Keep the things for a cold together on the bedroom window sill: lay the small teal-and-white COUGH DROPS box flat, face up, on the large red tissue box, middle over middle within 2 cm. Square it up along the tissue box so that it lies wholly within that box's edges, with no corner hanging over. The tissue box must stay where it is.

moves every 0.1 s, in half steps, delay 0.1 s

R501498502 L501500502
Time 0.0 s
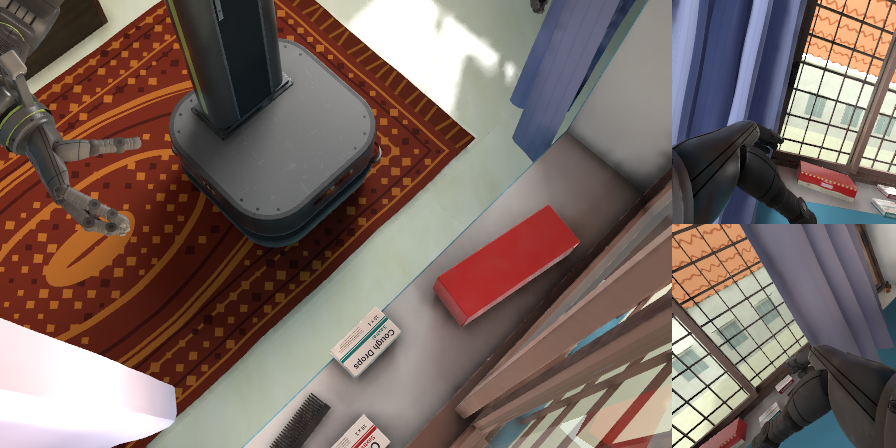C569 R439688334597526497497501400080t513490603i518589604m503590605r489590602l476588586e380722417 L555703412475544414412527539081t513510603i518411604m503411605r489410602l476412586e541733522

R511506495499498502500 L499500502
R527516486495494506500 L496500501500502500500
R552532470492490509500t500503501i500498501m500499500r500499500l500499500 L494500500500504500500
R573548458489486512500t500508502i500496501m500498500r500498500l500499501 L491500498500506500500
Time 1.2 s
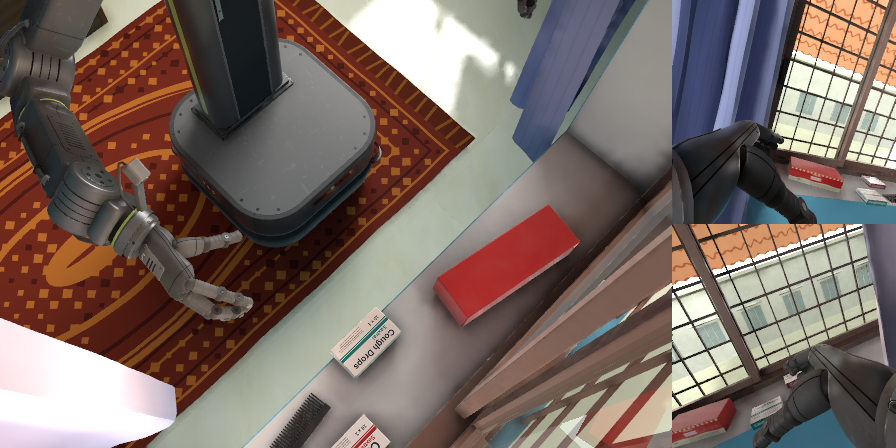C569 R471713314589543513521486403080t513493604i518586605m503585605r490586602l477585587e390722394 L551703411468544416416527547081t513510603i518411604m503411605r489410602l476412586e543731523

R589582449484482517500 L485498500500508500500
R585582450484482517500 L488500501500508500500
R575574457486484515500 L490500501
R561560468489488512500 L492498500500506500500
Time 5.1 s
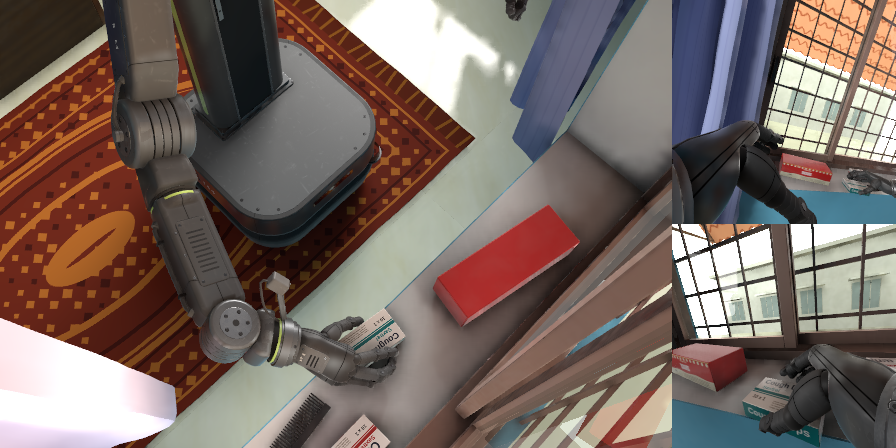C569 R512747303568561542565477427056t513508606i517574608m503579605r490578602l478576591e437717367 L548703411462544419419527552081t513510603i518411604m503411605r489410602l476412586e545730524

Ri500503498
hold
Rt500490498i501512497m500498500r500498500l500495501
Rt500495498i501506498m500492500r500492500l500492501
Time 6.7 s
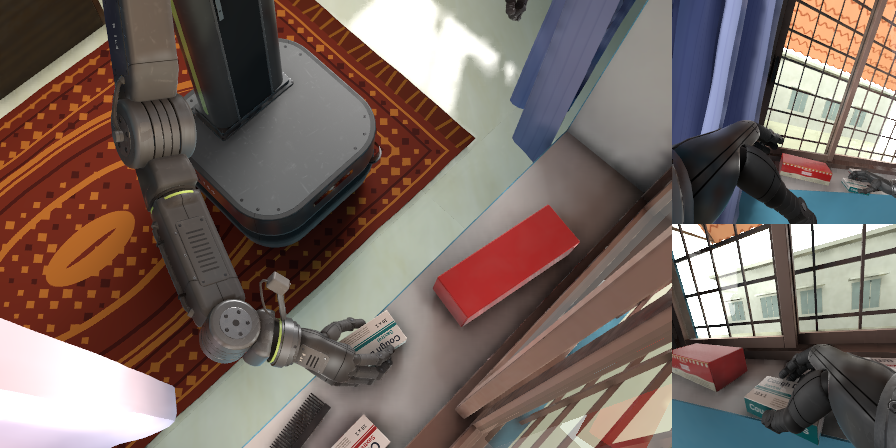C569 R512747302568561542565477427044t514512605i517567606m503569606r490566602l477566592e437717367 L548703411462544419419527552081t513510603i518411604m503411605r489410602l476412586e545730524

R499494502
R501476504
R504452505
R518426513
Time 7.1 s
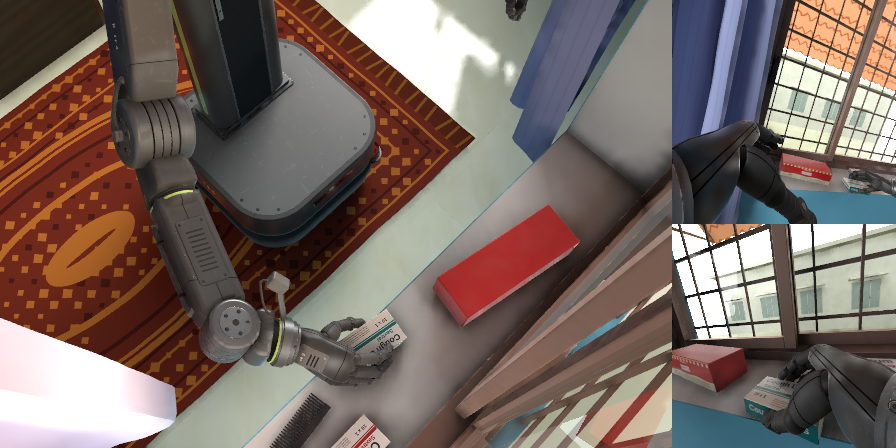C569 R512746303568561542565477427043t514512604i518565606m503569606r490566602l477564592e436717367 L548703411462544419419527553081t513510603i518411604m503411605r489410602l476412586e545730524

R536412525
R564418540
R584432553
R599452563
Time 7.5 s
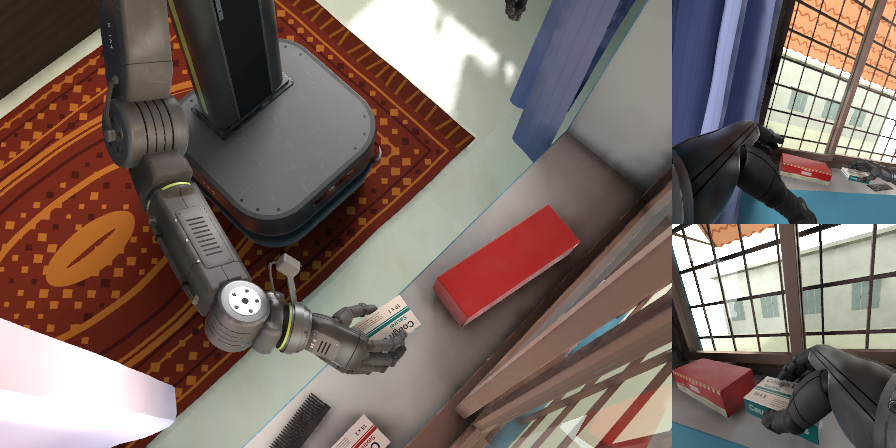C569 R517734305568561541565477427043t514512604i518565606m503569606r490566602l477564592e434717367 L548703411462544419419527553081t513510603i518411604m503411605r489410602l476412586e545730524

R604464565
R607474567
R607480567t498511499r500498499
R609486568
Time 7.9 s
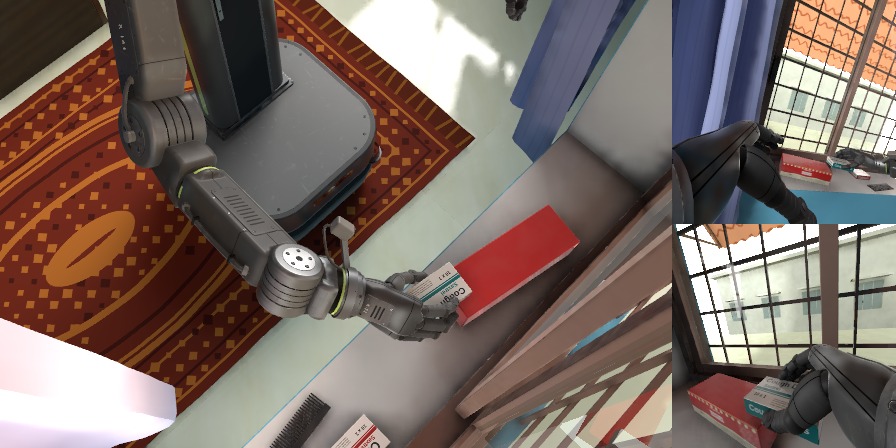C569 R534727315568561542565477427043t514512604i518565606m504569606r490566602l477564592e440718368 L548703411462544419419527553081t513510603i518411604m503411605r489410602l476412586e545730524

R607494567
R599502563
R585512555
R562520540
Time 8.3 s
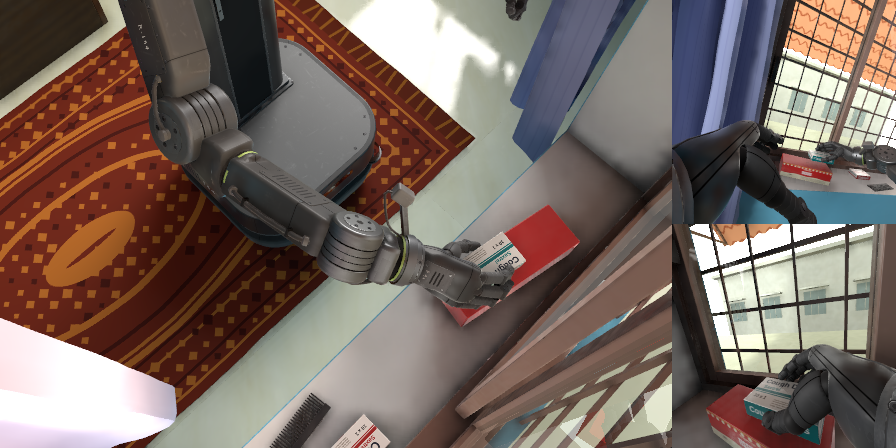C569 R552726325568561542565477428043t513511604i518565606m504568606r490566602l477564592e451718371 L548703411462544419419527552081t513510603i518411604m503411605r489410602l476412586e545730524

R537524527
R516518512
hold
hold
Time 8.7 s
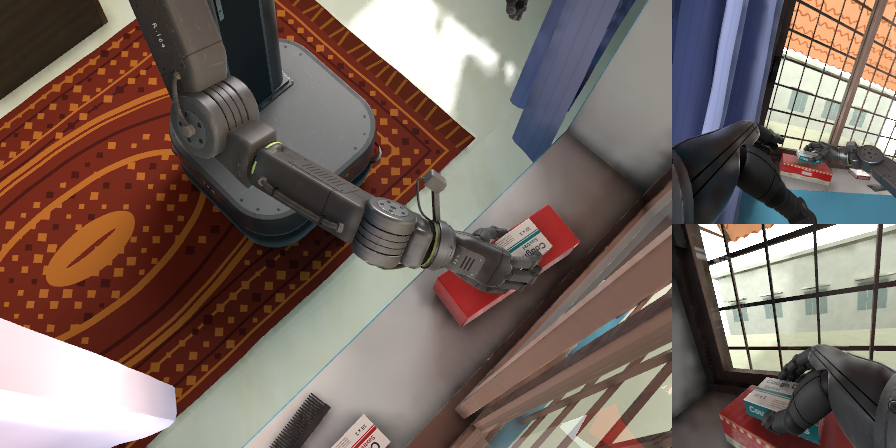C569 R561730331568561542565477428043t513511604i518565606m504568606r490566602l477564592e457719374 L548703411462544419419527552081t513510603i518411604m503411605r489410602l476412586e545730524

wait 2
R499500502
R498506501500502500500
R498510501500504500500
R498512501
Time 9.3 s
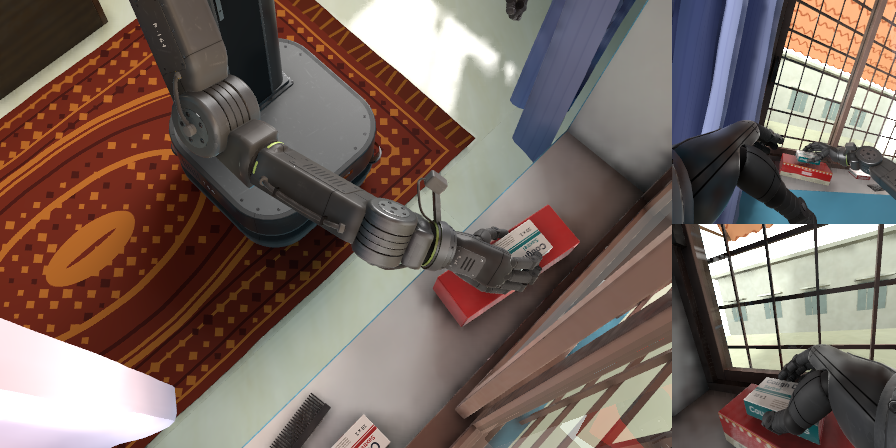C569 R561730331568561541565477427043t513511604i518565606m504568606r490566602l477564592e457719374 L548703411462544419419527552081t513510603i518411604m503411605r489410602l476412586e545730524

R498512501500504500500
R498512501
R498510501
hold
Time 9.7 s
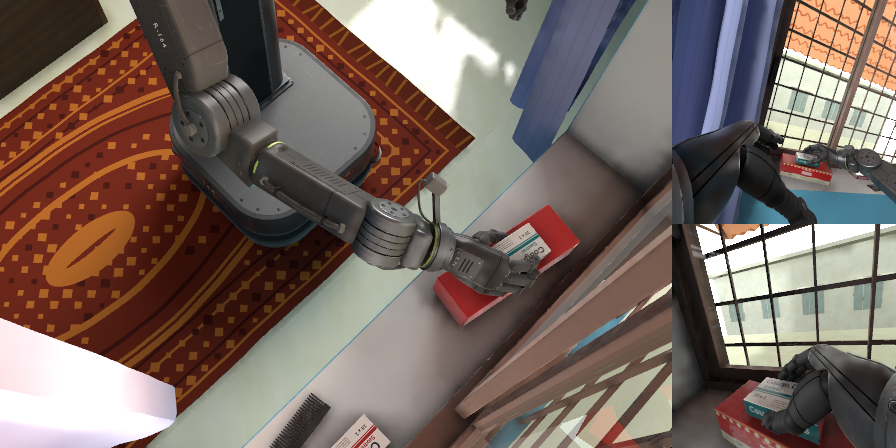C569 R561733330569561540563477426043t513511604i518565606m504568606r490566602l477564592e457720375 L548703411462544419419527553081t513510603i518411604m503411605r489410602l476412586e545730524

R499502502
hold
hold
R498498501
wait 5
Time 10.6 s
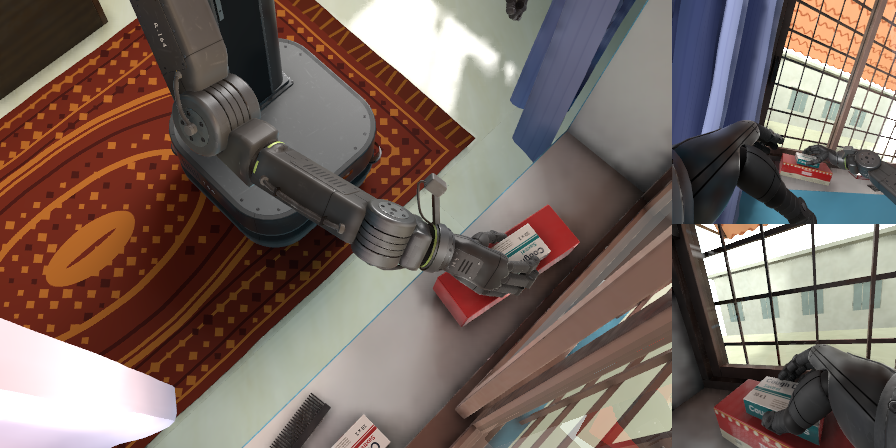C569 R561733330569561540563477426044t513510605i518565606m504569606r490566602l477564592e457720375 L548703411462544419419527553081t513510603i518411604m503411605r489410602l476412586e545730524

R499500502t500506500m500495499r500499500
Rt500499500m500499500r500499500
Ri500501500m500501500r500501500l500501500
Rt500499500i500502500m500502500r500502500l500502500
Rt500498500i500503500m500502500r500503500l500503500
Rt500497500i500504500m500503500r500503500l500504500
Rt499492500i500510500m500507500r500509500l500509500
Rt500490500i500512500m500509500r500512500l500512498
Rt500492500m500507499
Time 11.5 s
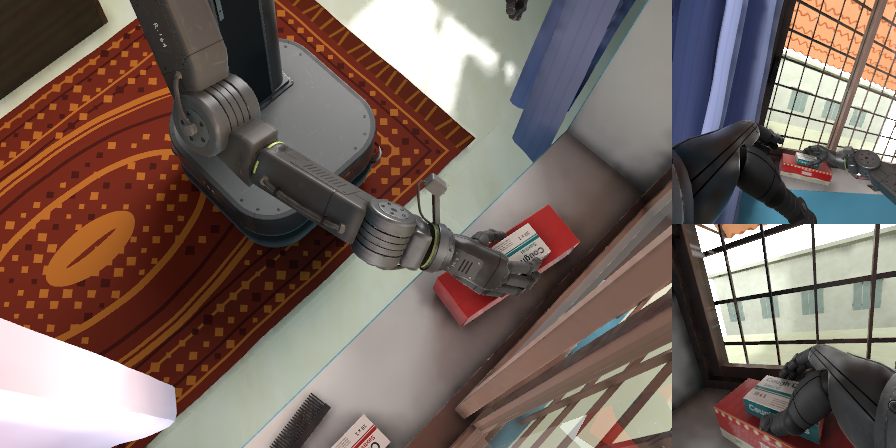C569 R561733330569561540563477426053t513506605i518571606m504573606r489571602l477570592e457720375 L548703411462544419419527553081t513510603i518411604m503411605r489410602l476412586e545730524

Rr500505500l500506498
R498490501t500496500i500504500m500504500r500504500l500506497
R496476501m500503500
R488454503
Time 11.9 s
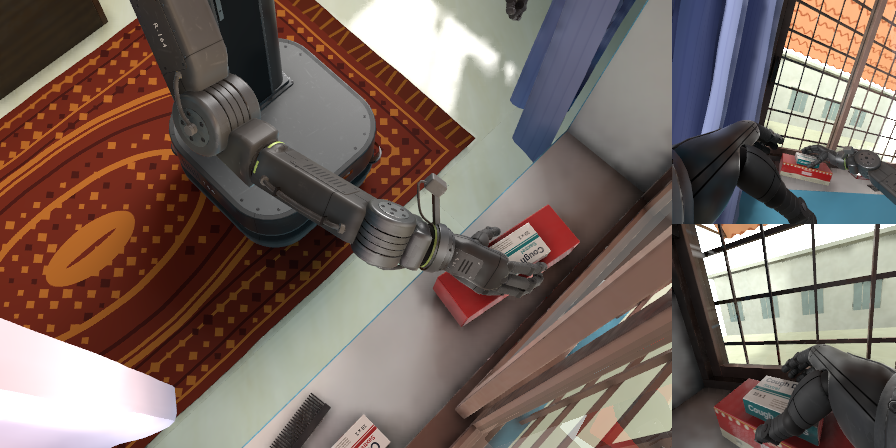C569 R561733330569561540563477426070t513498605i518581606m504581605r489581602l477579590e457720375 L548703411462544419419527553081t513510603i518411604m503411605r489410602l476412586e545730524

R475434507
R453420510500504500500
R431418514500510500500
R412424519500516500500
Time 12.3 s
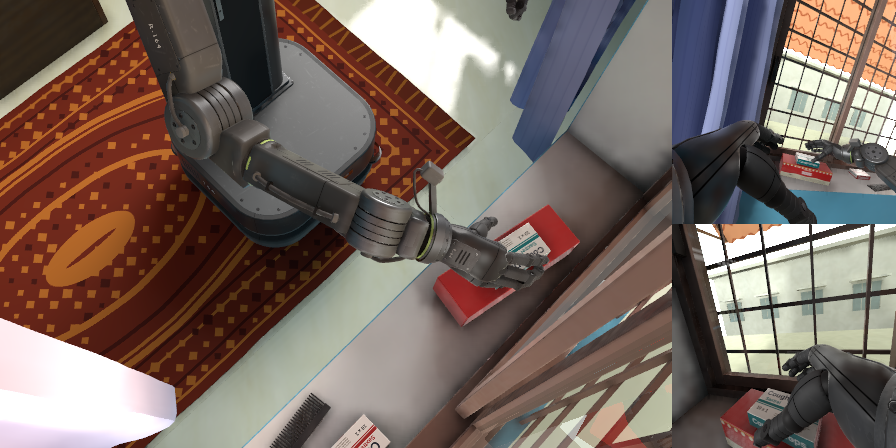C569 R558724331569561539563477425075t513496605i518583606m504583606r489583602l478580590e453720373 L548703411462544419419527553081t513510603i518411604m503411605r489410602l476412586e545729524

R398436523500520500500
R391446526499524498500
R387458527499524498500
R395468524502522499500
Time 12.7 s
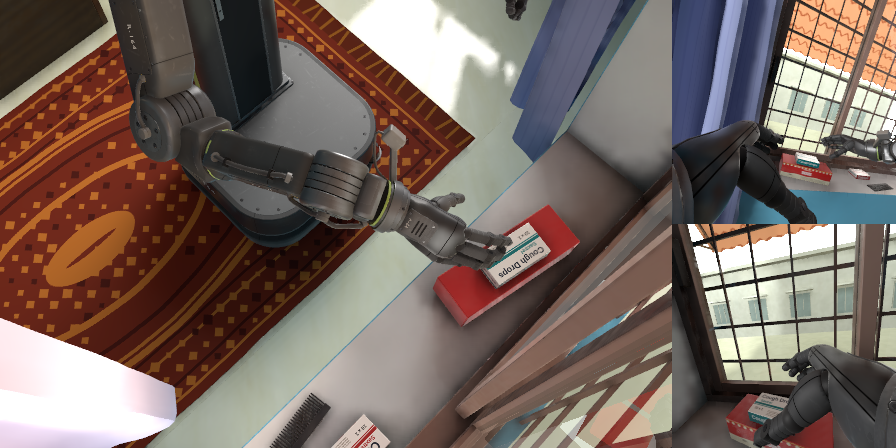C569 R543713334573561531554477419074t513496605i518583606m504583606r489583602l477580590e439724374 L548703411462544419419527553081t513510603i518411604m503411605r489410602l476412586e545729524

R408476521502518499500
R434484515500514500500
hold
hold
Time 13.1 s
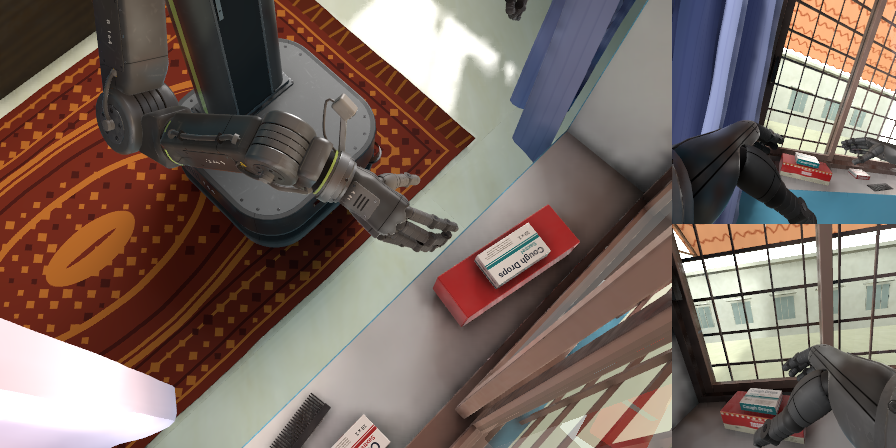C569 R527708337577560522544477413074t513496605i518583606m504583606r489583602l477580590e427727378 L548703411462544419419527553081t513510603i518411604m503411605r489410602l476412586e545729524

hold
hold
hold
hold
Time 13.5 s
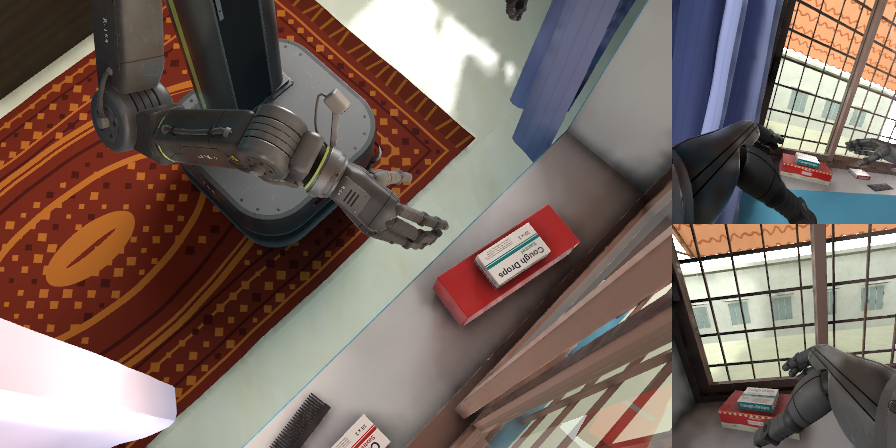C569 R526708337577561521542477413074t513496605i518583606m504583606r489583602l477580590e426728379 L548703411462544419419527553081t513510603i518411604m503411605r489410602l476412586e545729524

hold
hold
hold
hold
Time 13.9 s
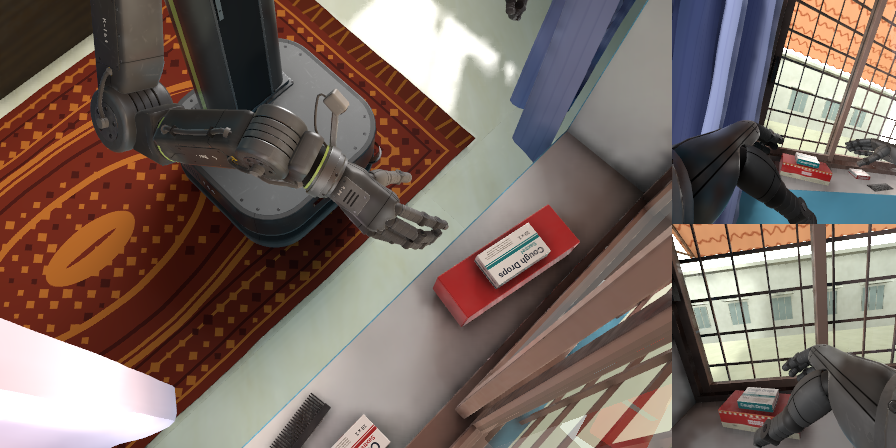C569 R526708337577561521542477413074t513496605i518583606m504583606r489583602l477580590e426728379 L548703411462544419419527553081t513510603i518411604m503411605r489410602l476412586e545730524

hold
hold
hold
hold
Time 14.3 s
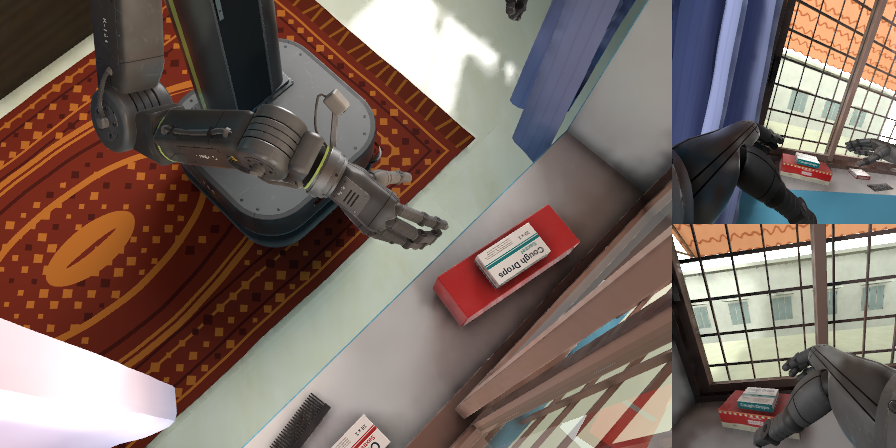C569 R526708337577561521542477413074t513496605i518583606m504583606r489583602l477580590e426728379 L548703411462544419419527553081t513510603i518411604m503411605r489410602l476412586e545730524

done
